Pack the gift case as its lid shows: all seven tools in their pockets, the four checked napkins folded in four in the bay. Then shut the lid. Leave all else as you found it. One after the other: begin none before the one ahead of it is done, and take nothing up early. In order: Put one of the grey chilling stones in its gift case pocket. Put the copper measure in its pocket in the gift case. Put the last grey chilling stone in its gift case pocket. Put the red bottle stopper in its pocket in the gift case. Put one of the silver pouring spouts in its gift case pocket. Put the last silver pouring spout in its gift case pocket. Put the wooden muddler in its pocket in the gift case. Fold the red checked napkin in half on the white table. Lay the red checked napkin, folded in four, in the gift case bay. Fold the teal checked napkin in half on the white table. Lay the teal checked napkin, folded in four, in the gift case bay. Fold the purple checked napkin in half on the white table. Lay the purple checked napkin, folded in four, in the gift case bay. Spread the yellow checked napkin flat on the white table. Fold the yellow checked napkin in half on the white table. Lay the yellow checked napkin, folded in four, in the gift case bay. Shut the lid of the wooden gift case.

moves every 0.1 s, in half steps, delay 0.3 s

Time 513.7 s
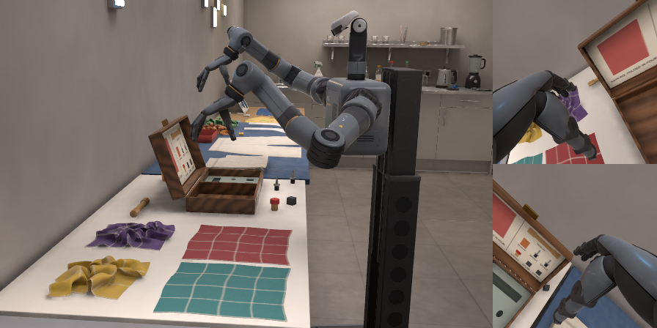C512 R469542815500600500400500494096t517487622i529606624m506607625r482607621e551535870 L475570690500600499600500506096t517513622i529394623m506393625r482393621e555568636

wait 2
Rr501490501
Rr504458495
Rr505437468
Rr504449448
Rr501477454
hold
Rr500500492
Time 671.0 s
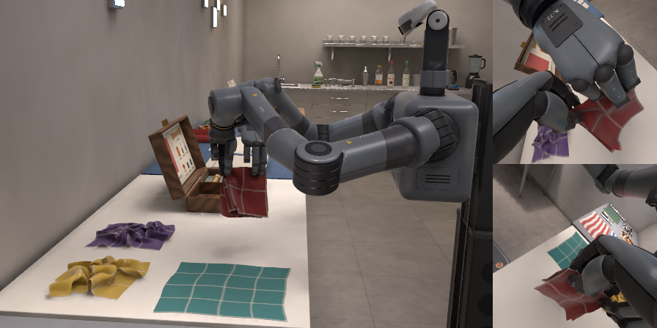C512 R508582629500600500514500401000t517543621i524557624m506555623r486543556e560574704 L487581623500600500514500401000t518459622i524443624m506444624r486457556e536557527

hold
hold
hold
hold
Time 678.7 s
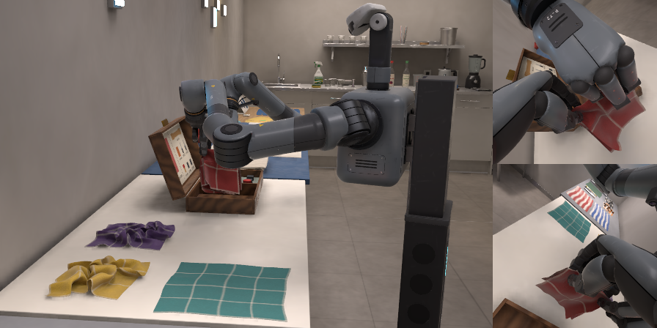C512 R488582691500600500491500400000t517543621i524557624m506554623r486543556e556574752 L467581690500600500492500400000t518459622i524443625m506444624r486457556e492557586

hold
hold
hold
hold
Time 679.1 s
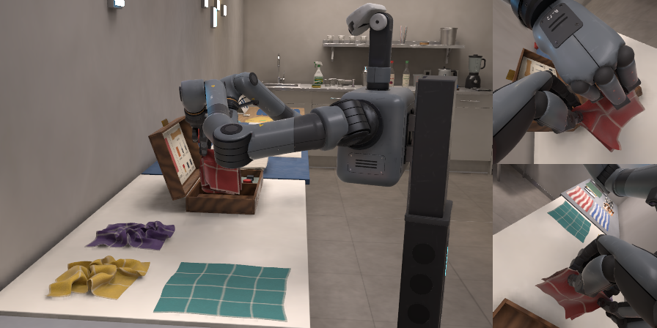C512 R488582691500600500491500400000t517543621i524557624m506554623r486543556e556574752 L467581690500600500492500400000t518459622i524443625m506444624r486457556e493557586

R500512500 L500512500
R500524500 L500524500
R500538500 L500538500
R500546500 L500546502
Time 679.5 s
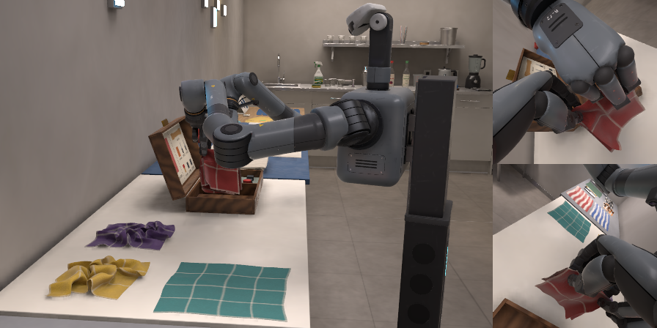C512 R488583691500600500492500400000t517543621i524557624m506554623r486543556e556574752 L467582690500600500492500400000t518459622i524443625m506444624r486457556e493558586

R500550502 L500550504
R501548506 L501550506500502500500
R502544516 L502544516
R503540528 L503538528
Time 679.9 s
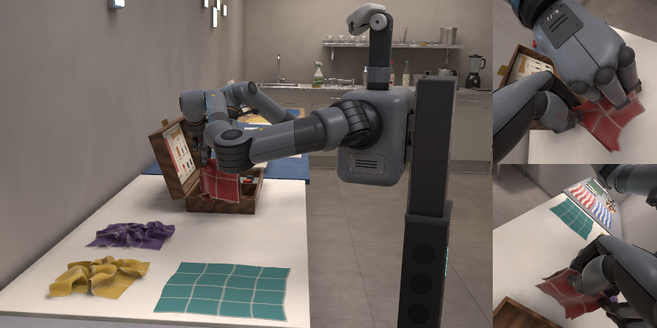C512 R488591691500600500492500400000t517543621i524557624m506554623r486543556e558577752 L467590691500600500492500400000t518459622i524443625m506444624r486457556e493561585

R504532538 L506532538
R504526544 L506524544
R504520546 L504520546
R504522546500502500500 L504522546
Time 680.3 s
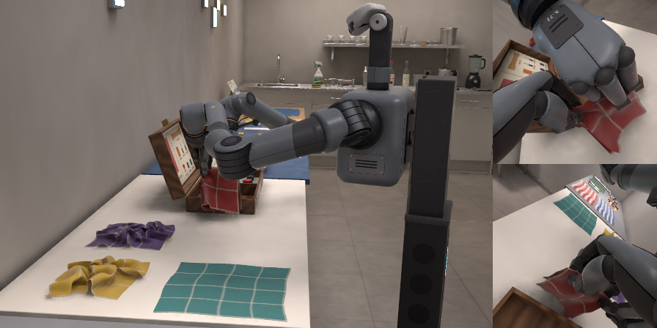C512 R489600695500600500491500400000t517543621i524557624m506554623r486543556e562581753 L467599695500600500491500400000t518459622i524443625m506444624r486457556e494565588

R504524546 L504524544
R504526544500500500500 L504524544
R504526542 L504526542
R504528542 L506528540
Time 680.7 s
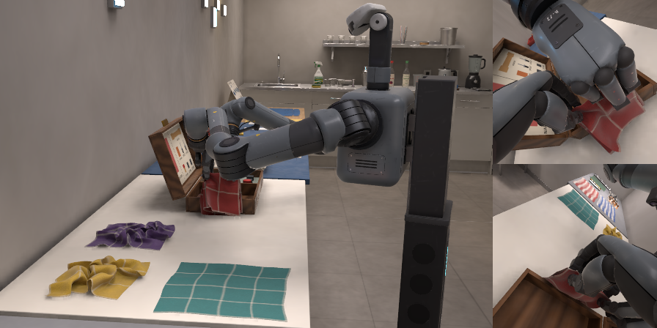C512 R490605705500600500491500400000t517543621i524557624m506554623r486543556e567582756 L468604705500600500491500400000t518459622i524443625m506444624r486457556e493567596

R504530540 L506530540
R504532540 L504530540
R504532542 L504530542
R504528542 L504530542
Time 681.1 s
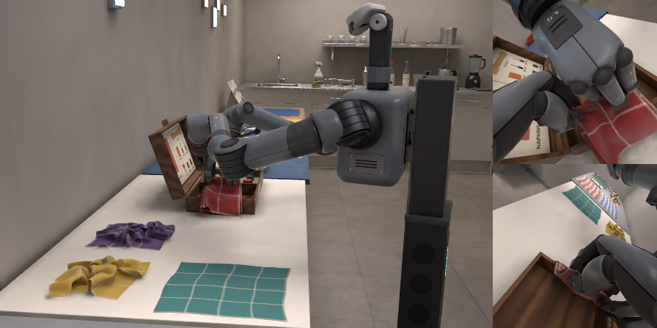C512 R490611714500600500491500400000t517543621i524557624m506554623r486543556e572584758 L469610714500600500491500400000t518459622i524443625m506444624r486457556e494569605

R504528542 L504528542
R504528542 L504526542
R504526542 L504526542
R504526544 L504526542
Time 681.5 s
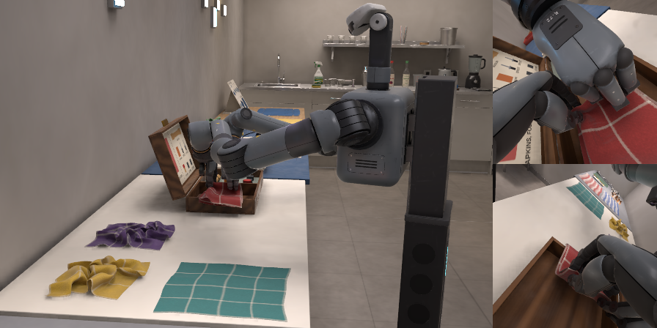C512 R491618723500600500491500400000t517543621i524557624m506554623r486543556e575584759 L469617723500600499491499400000t518459622i524443625m506444624r486457556e495571614

R504526544 L504524544
R504526542 L504524544
R504522540 L504522542
R504518538 L504518538
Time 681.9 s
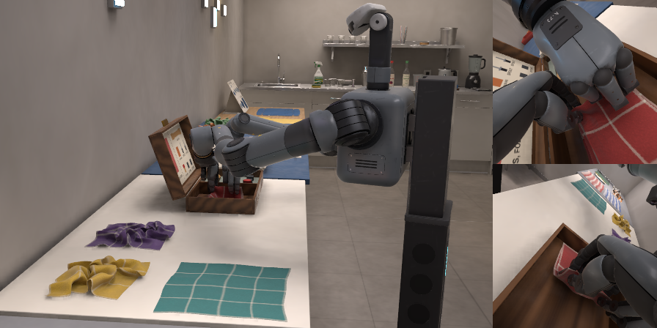C512 R492624732500600500491500400000t517543621i524557624m506554623r486543556e577585760 L470622732500600500491500400000t518459622i524443625m506444624r486457556e498572624

R503512530 L505514528
R502510520 L502508520
L501504510
R500500502
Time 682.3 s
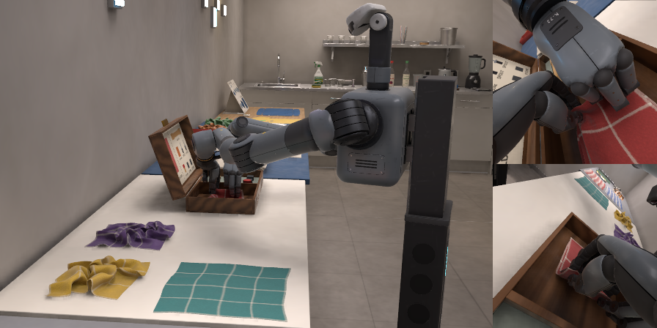C512 R493628741500600500491500400000t517543621i524557624m506554623r486543556e578585761 L471627740500600499491499400000t518459622i524443625m506444624r486457556e502571635

hold
hold
R500500500
hold
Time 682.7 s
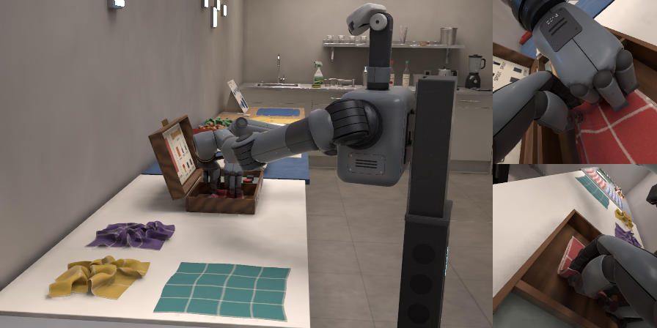C512 R493629743500600500491500400000t517543621i524557624m506554623r486543556e579584761 L471628742500600500491500400000t518459622i524443625m506444624r486457556e504571638

Rt501511495i499493497m500495497r500499502 Lt501486495i499508497m500506497r500501502
Rt500497500i500501499m500504500r500499505 Lt500501500i500499499m500497500r500501505
Rt499487502i501507500m500510501r500497507 Lt499511501i501493500m500491501r500502509
Rt499485503i501508501m500511502r500498507 Lt499512501i501492500m500491501r500501508
Rr500499506 Lt499511501i501493500
Rt500495501m500502501 Lt500505500i500497500r500500502
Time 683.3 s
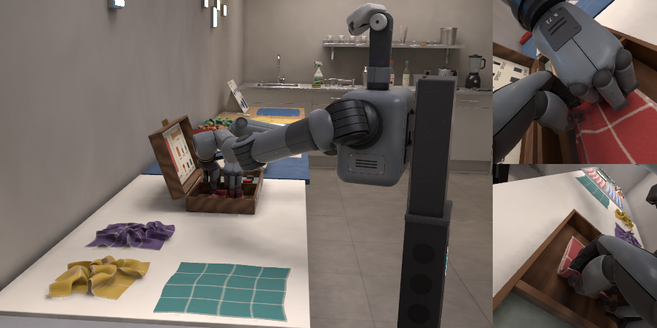C512 R493629743500600500491500400000t517542621i524558624m506555623r487542559e579584761 L471628742500600500491500400001t518460622i524442625m506443624r487458558e504571638

Lt500501500
Rm500499500
hold
hold
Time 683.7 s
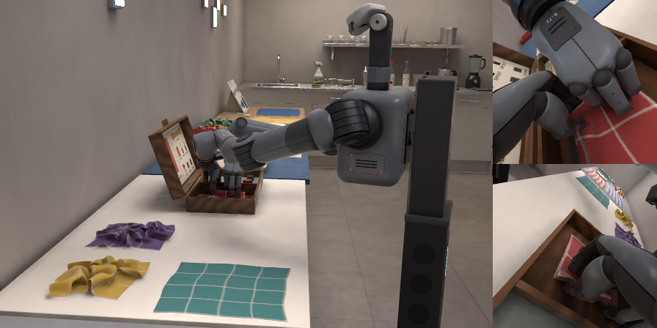C512 R493629743500600500491500400021t516528624i525565625m506566625r487540566e579584761 L471628742500600500491500400021t517472623i525435624m506434625r487459566e504571638

R500486500m500501500 L500484500t500501500e492488497
R500470500t500498500i500502500m500502500 L500466500t500502500i500498500m500498500
R502452500500502500500 L499448494500498500500
R506444499500504500500 L503440486500496498500t500503500i500497500m500497500
R512446503500510500500t500497500i500503500m500503500 L503442468500492500500t500503500i500497500m500497500
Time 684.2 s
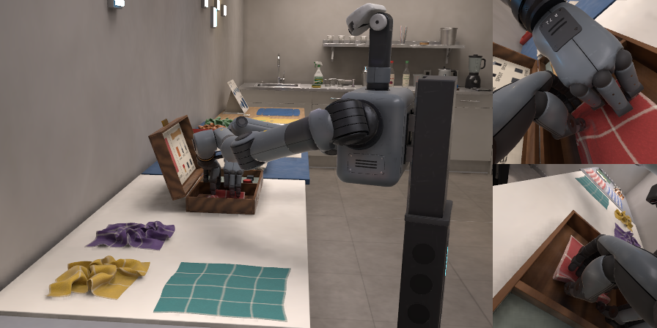C512 R493627743500600500491500400021t517528624i525566625m506565625r487540567e579584761 L471626742499600500491500400021t517472623i525434625m506434625r487459566e503570637

R518450504500516498500t500499500i500501500m500502500 L504452453500490500500
R522454504500520498500t500496500i500504500m500505500 L505458445500488498500t500504500i500496500m500497500
R522456504500522500500t500499500i500501500m500501500 L505458445500486498500t500503500i500498500
R523462506498520500500t500495500i500505500m500505500 L505464449500488500500t500504500i500496500m500496499
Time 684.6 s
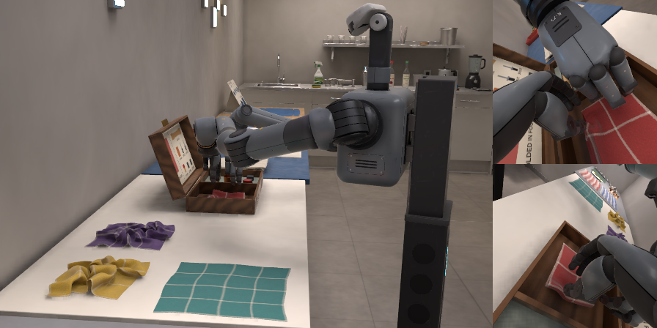C512 R495616743500600500486500401026t516525624i525569625m506568625r487540567e580581764 L472614738499600500495500400028t517475623i526431625m506431625r487459566e499567631

R520466504498516500500t500499500i500501500m500501500 L504468455500490500500i500498500m500498499
R515474505500512500500t500495500i500504500m500504500 L502476464498492498500t500503500i500497500m500497500
R510482503500510500500 L502482476498494498500
R504490502 L501490488
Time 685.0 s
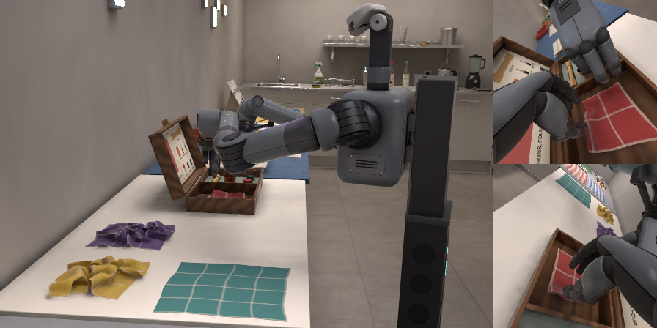C512 R499607744500600500471500404033t516522624i526572625m506572625r487540567e587580767 L473605727499600501504501400035t516479623i526427625m506427624r487459566e494568617

hold
R500500500 L500500500500500500500
hold
hold
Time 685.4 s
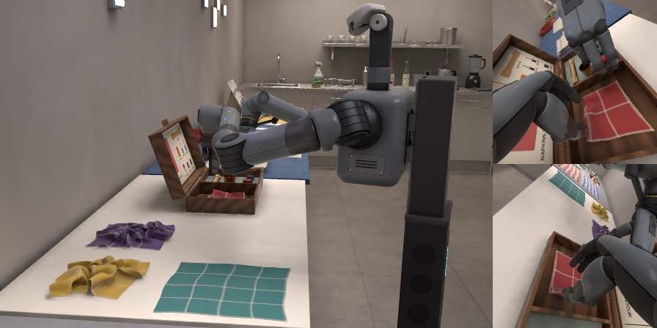C512 R501603745500600500466500406040t516519624i526575625m506575625r487540567e591579768 L473602722500600500508500400039t516481623i526425625m506425625r487459566e493567611

R499498494500508500500 L499500490500498500500
R499498486500516500500t501500500 L496502478500496500500
R498500478500524500500e518500502 L491502467500492500500e497498468
R497500474498532500500t500501500 L488500461500490500500
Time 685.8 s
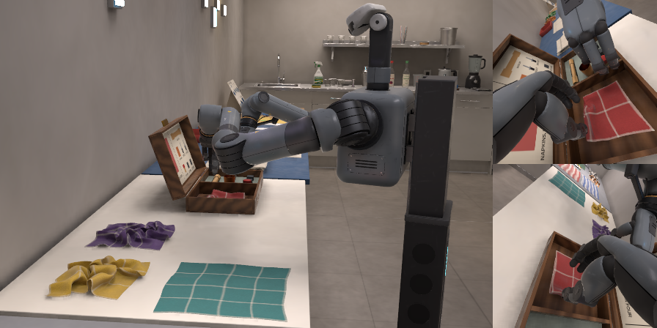C512 R501604744500600500465500406040t516518624i526575625m506575625r487540567e591579768 L473602722500600500509500400040t516481623i526425625m506425625r487459566e493567611

R497500472498534500500 L490500457500492500500
R497500472500534500500 L490502457500492500500
R497500472500532500500 L488502457500490500500
R497500472498532500500i500499500m500499500 L488504457498490500500t500499500
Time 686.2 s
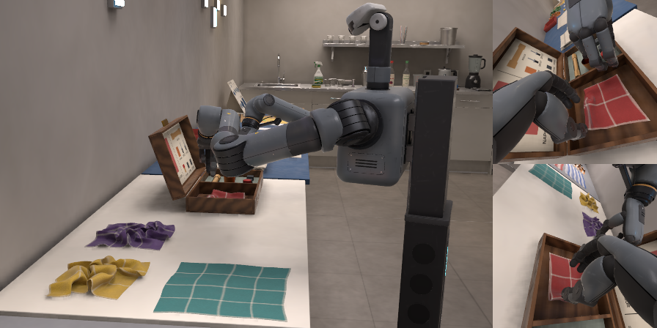C512 R501604740500600500447500415040t517519624i526575625m506575625r487540567e594579769 L471603715500600500514500401040t516481623i526425625m506425625r487459566e493567605

R495500472500534502500 L488502457498492500500i500501500m500501500
R497500472500534500500 L490500459500492498500
R497500472500534500500 L490500459500490498500
R497500472500534500500t500501500 L488502457500490500500
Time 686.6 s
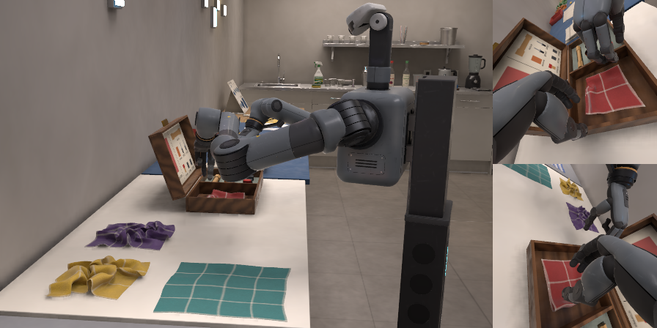C512 R500604734500600500428500431039t517519624i526575625m506575625r487540567e598581768 L469603705499600500521500402039t516481623i526425625m506425625r487459566e494568596

R497500472498532500500 L488502457500492500500
R495500472498532500500i500499500m500499500 L488502457500490500500
R495500472500532500500 L488502457498490500500t501496500i500502500m500502500
R497500472500534500500 L490502459498492500500t500499500i500501500m500501500
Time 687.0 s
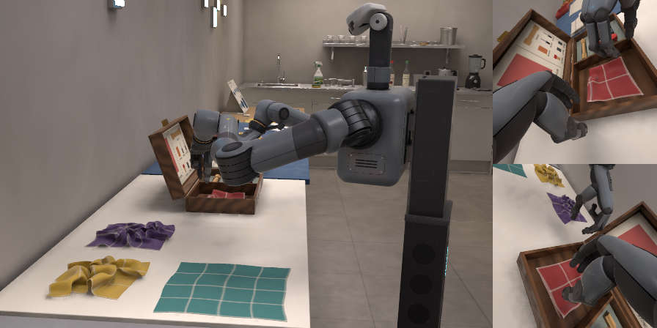C512 R499604727500600500411500454038t517520624i526574625m506574625r487540567e600584767 L466603695500600500528500404038t517480623i526426625m506426625r487459566e496569585

R497500472500534502500 L490502459500492500500
R497500472500532500500t500501500 L488502457500490500500
R497498470500532500500 L490502457500490500500
R495500470500534500500 L488502459500490500500e511486465
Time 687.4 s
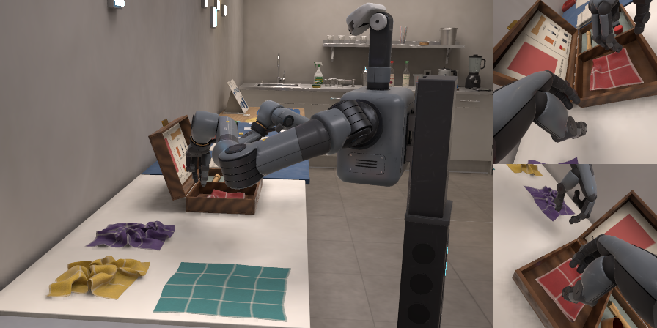C512 R498604722500600500403500477037t517520624i526573625m506573625r487540567e597587765 L463604686500600500535500406035t517479623i526427625m506427625r487459566e498568577

R495500472500534500500 L488502459500492498500e511486467
R497500472500532500500i500499500m500499500 L488502457498492500500
R497500472500532500500 L490502457498490500500t500497500i500502500m500502500
R497500472498532500500 L490502459500490500500t500499500i500501500m500501500
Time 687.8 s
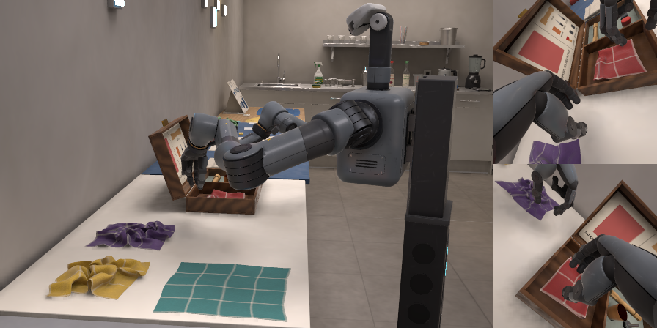C512 R497604716500600500400500499036t517521624i526573625m506573625r487540567e593590762 L461604678500600500541500409035t517479623i526427625m506427625r487459566e500567571

R497502474500530500500 L490500461500492500500
R496502478500526500500t500501500 L491502467500494500500
R496500484500522500500 L492502475500494500500
R499500488500516500500 L494500480
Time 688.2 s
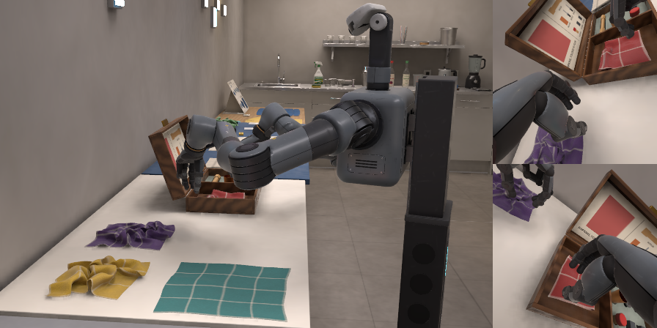C512 R497605710500600500403500526035t517521624i526572625m506572625r487540567e584594756 L459605668500600500548500412033t517478623i526428625m506428625r487459566e504565563

L499500490500498500500
hold
R500500500
hold
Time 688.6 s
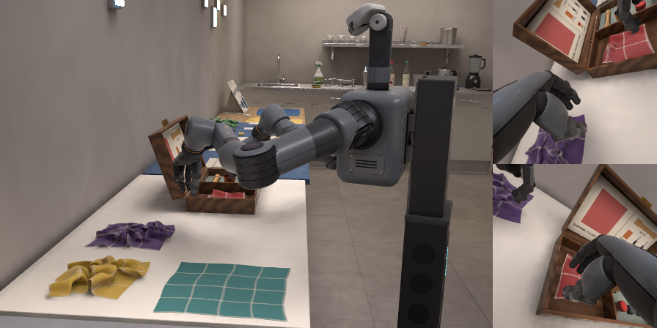C512 R496605707500600500407500537034t517521624i526572625m506572625r487540567e580596753 L457605663500600500550500414033t517478623i526428625m506428625r487459566e506563560

hold
B500500505
B500500514
B500500526
L500500496 B500500537
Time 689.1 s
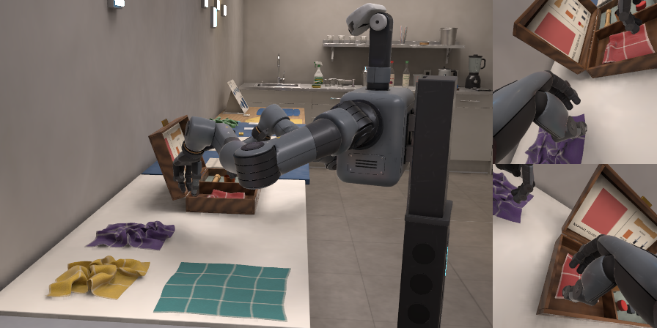C512 R496605707500600500407500537034t517521624i526572625m506572625r487540567e580596753 L457605664500600500550500414033t517478623i526428625m506428625r487459566e506564559

R500498496 B500500547
L500500496 B500500555
R500500498 B500500562
R500500498 B500500567
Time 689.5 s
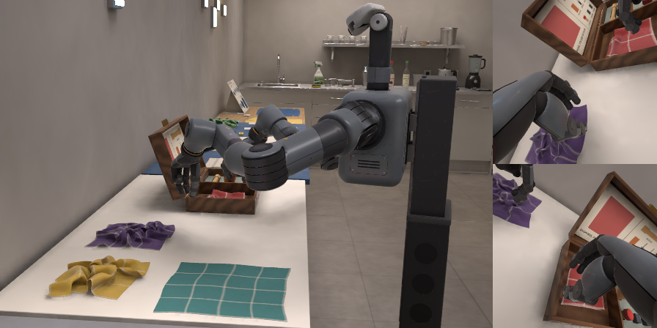C512 R492605698500600500404500529034t517521624i526572625m506572625r487540567e569596750 L456605651500600500557500418033t517478623i526428625m506428625r487459566e516563550

B500500573
L500498498500498500500 B500500577
B500500581
B500500582
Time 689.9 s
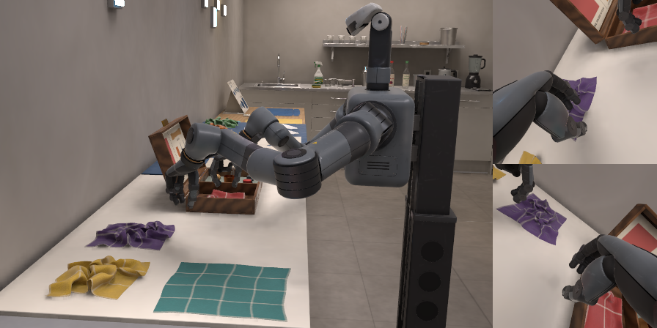C512 R484605676500600500401500511034t517521624i526572625m506572625r487540567e549596741 L458605624500600500572500430033t517478623i526428625m506428625r487459566e536563535

L502500500 B500500583
B500500581
B500500578
B500500574
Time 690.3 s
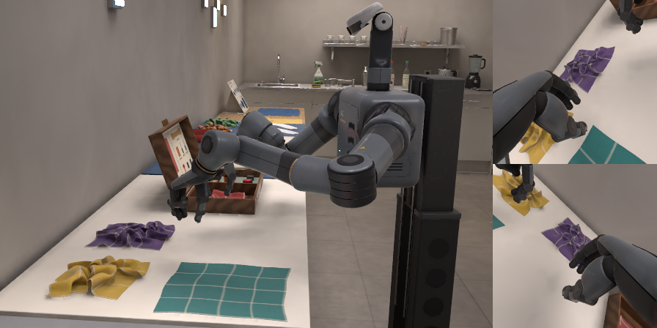C512 R480605650500600500401500490034t517521624i526572625m506572625r487540567e533596730 L465605594500600500585500447033t517478623i526428625m506428625r487459566e557563524

B500500568
B500500561
B500500553
L498500502 B500500545
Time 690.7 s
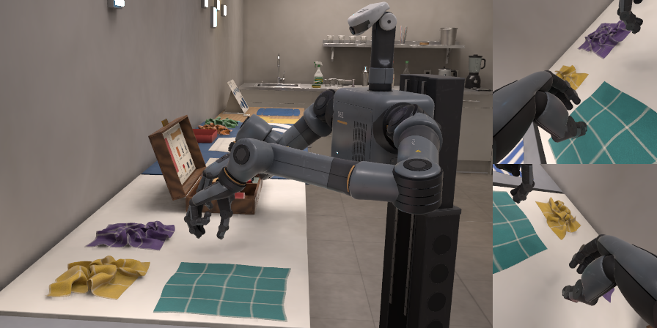C512 R482605622500600500406500467034t517521624i526572625m506572625r487540567e515596711 L481605563500600500595500468033t517478623i526428625m506428625r487459566e586563517

B500500535
R498500502 L498500504 B500500525
B500500515
R498500504 L498498504500502498500
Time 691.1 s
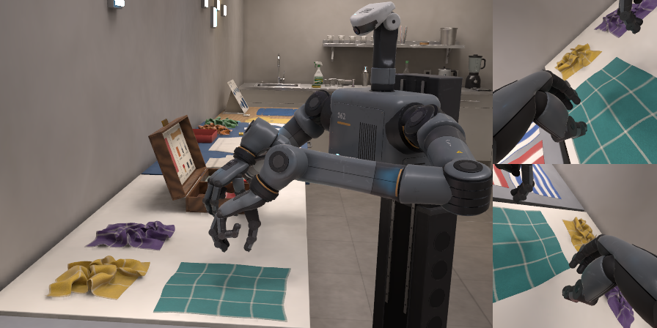C512 R488605601500600500413500451034t517521624i526572625m506572625r487540567e505596693 L498605543500600500599500486033t517478623i526428625m506428625r487459566e611563516

hold
L498500500500500500500
hold
hold
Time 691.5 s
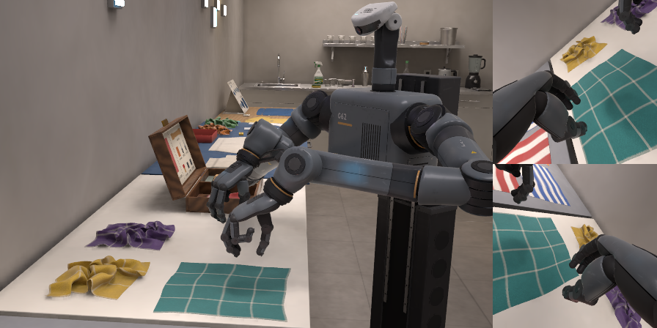C512 R490605596500600500415500447034t517521624i526572625m506572625r487540567e503596691 L502605539500600500599500489033t517478623i526428625m506428625r487459566e614563516

hold
hold
hold
hold
hold
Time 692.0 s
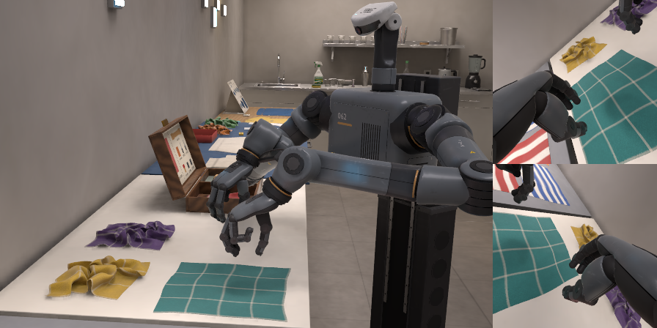C512 R490605597500600500415500448034t517521624i526572625m506572625r487540567e503596691 L501605540500600500599500489033t517478623i526428625m506428625r487459566e613564516

L500500500
R502504498500506500500 L496504496
R506510495500514500500 L491510493
R509516491500522500500 L487514487
R511520489500528500500 L484518483
R511522489500530500500 L484520483500498500500
R511522489500530498500 L482520484
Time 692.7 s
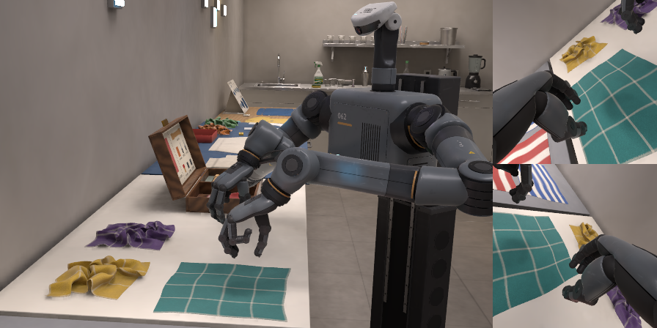C512 R490606597500600500412499452034t517521624i526572625m506572625r487540567e504596690 L500606539500600500599500489033t517478623i526428625m506428625r487459566e613564517

R511524491500530498500 L483520486
R511522491500530500500e507506469 L483520486
R515522487500528500500e475474474 L482520484
R515522485500526498500e424416481 L482518484500498502500
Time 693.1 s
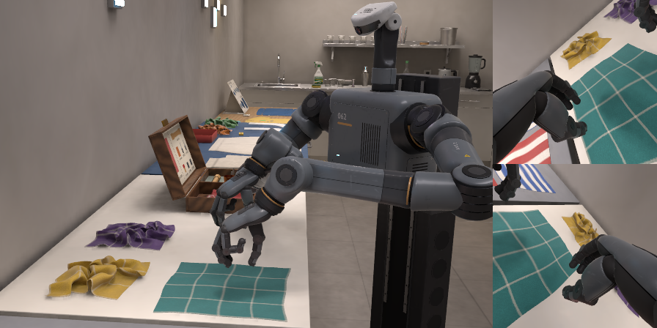C512 R493611594500600499403500474034t517521624i526572625m506572625r487540567e507600681 L496610535500600500599500490033t517478623i526428625m506428625r487459566e609567517

R509524491502526498500e420404484 L485518485
R504520498502526498500e448422479 L487516487
R506514497502520498500e470446479 L489512489
R506508497500512500500e480464484 L493508493
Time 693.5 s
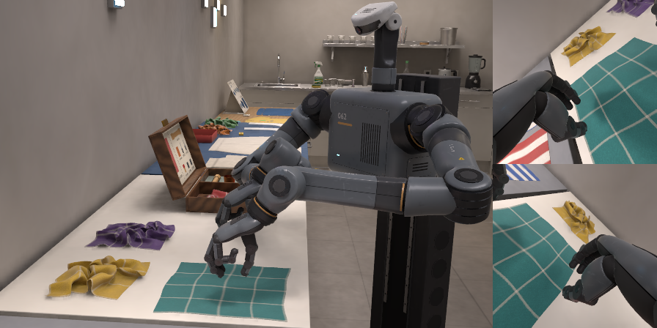C512 R495616591499600499400499495034t517521624i526572625m506572625r487540567e497588676 L493615531500600500600500491033t517478623i526428625m506428625r487459566e606569518

R504504498500506500500e491482491 L498504498
hold
L500500500
hold
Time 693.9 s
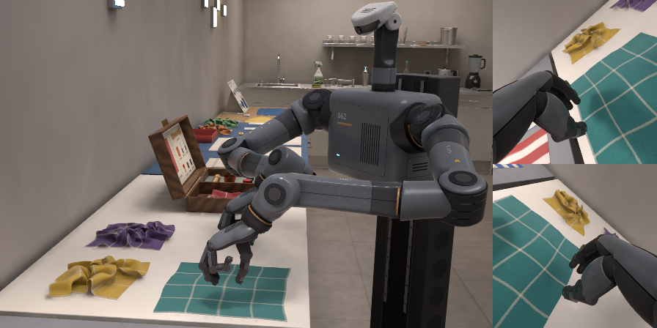C512 R496618591499600500400499508034t517521624i526572625m506572625r487540567e492580673 L491617529500600500600500491033t517478623i526428625m506428625r487459566e605570519

R500502500 L500502500
R500508500e498496500 L498508500
R498518500e494490501 L498518498
R496528498e492486501 L496528498
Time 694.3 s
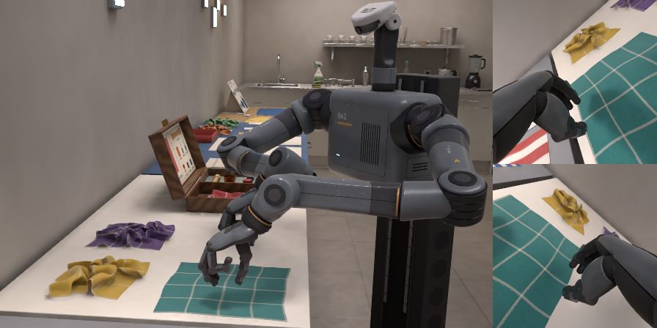C512 R496618590500600500400500509034t517521624i526572625m506572625r487540567e492579673 L491617529500600500600500491033t517478623i526428625m506428625r487459566e605570519

R496534498e496492500 L494534497
R496536498 L494536497
R496536500 L494538499
R498534500 L498536498
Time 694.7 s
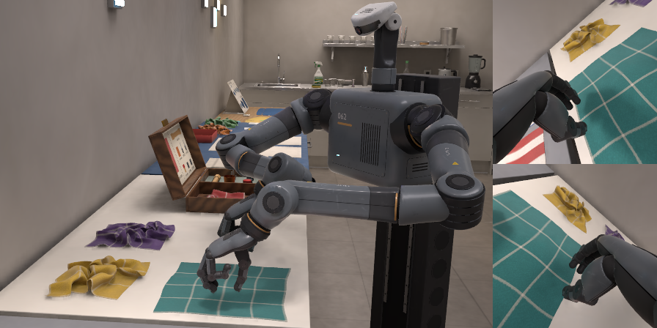C512 R495623590500600500400500509034t517521624i526572625m506572625r487540567e491578673 L490622529500600500600500491033t517478623i526428625m506428625r487459566e604571519

R500530500 L498530500
R500524500 L500524500
R500516500 L500518500
R500508500
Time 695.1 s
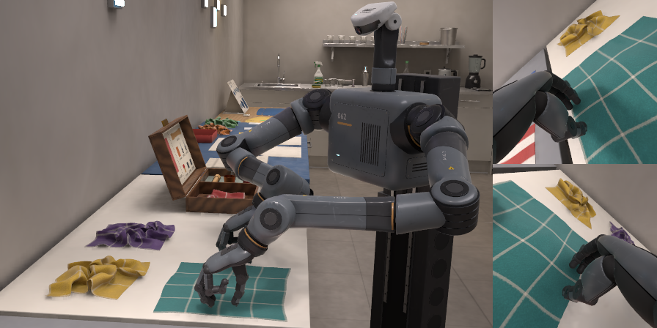C512 R495631590500600500400500509034t517521624i526572625m506572625r487540567e492579673 L489630529500600500600500490033t517478623i526428625m506428625r487459566e603575521

L500502500
Lm500499500
hold
hold
R500504500m500500499 L500504500
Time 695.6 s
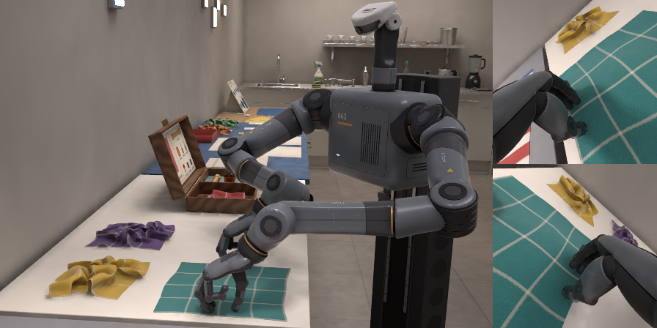C512 R495633590500600500400500509033t517522624i526572625m506572624r487540567e493580673 L489632529500600500600500491033t517478623i526428625m506428624r487459566e603576522

Rt500500499 Lt500501501
Lm500499501
R500504500
Rm500500501 L500506500
hold
Rt500501501i500497500m500498501 Lt500496500i500502500m500503500
Rt500503501i499495500m500496501 Lt500494500i500505500m500505500
Rt500504500i499494500m500495500 Lm500506500
Rt500505500i499494500m500495500 Lt500493499i500505500m500506500
Rt500505500i499494500m500495500 Lt501493499i500505500m500506500
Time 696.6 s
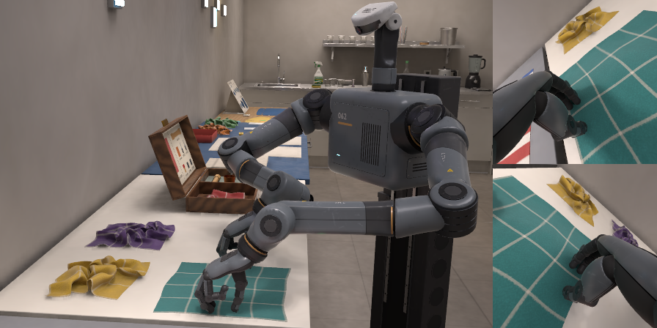C512 R495633590499600500400499509032t517522623i526571625m506571625r487540567e493581673 L489632529500600500600500491032t516477624i526429625m506429625r487459566e602576522

Ri499494500m500495500 Li500505500m500506500
Rt500504500i499494500m500495500 Lt500495500i500505500m500505500
Rt500505500i499494500m500495500 Lt500496500i500505500m500505500
Rt500505500i499494500m500495500 Lt500496500i500505500m500505500
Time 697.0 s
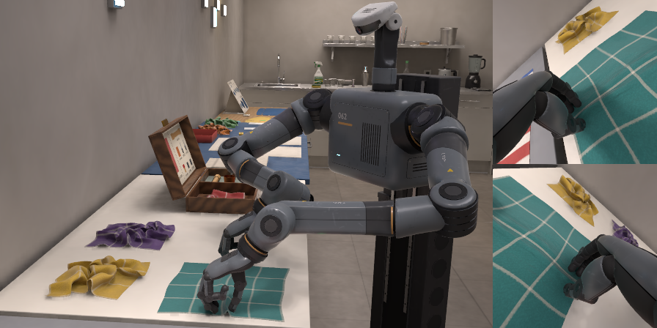C512 R495633590500600500400500509019t517527624i525562625m506563625r487540567e493581673 L489632529500600500600500491016t517470623i525436625m506438625r487459566e602576522

Rt500506500i499493500m500495500 Lt500495500i500505500m500505500
Rt500506500i499493500m500495500 Lt500494500i500505500m500505500
Rt500506500i499493499m500495500 Lt500494500i499505500m500505500
Rt500506500m500495500 Lt500493500i499506500m500505500
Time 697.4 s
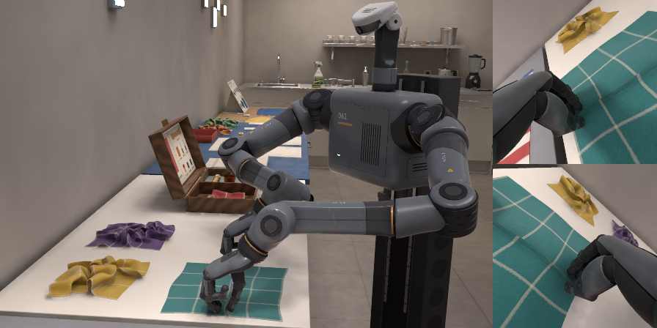C512 R495633590500600500400500509009t517531624i524556625m506558625r487540567e493581673 L489632529500600500600500490009t517468624i525442625m506444625r487459566e602576522

Rt500507500i500496499m500495500 Lt500492499i499506499m500506499
Rt500503499m500494500 Lt500491499i499506499
Rt501509497i500495498m500496498r500500499 Lt501485496i499508498m500506497r500500499
Rt502520493i499489496m500491495r500500497 Lt503475491i499513495m500510494r500500497
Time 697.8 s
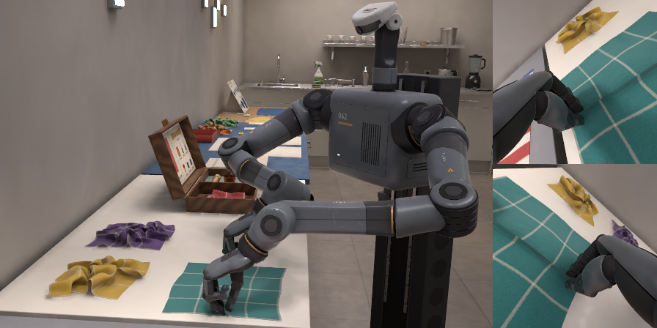C512 R495633590500600500400500509000t517535625i524551625m506553625r487540567e493581673 L489632529500600500600500491001t516465625i524446626m506448625r487459566e602576522

Rt503530489i499485494m500488493 Lt504467486i499518493m500515492
Rt504532487i499485493m500487492r500500497 Lm500515492r500500497
Rr500500497 Lr500500497
Rr500500497 Lt505467486
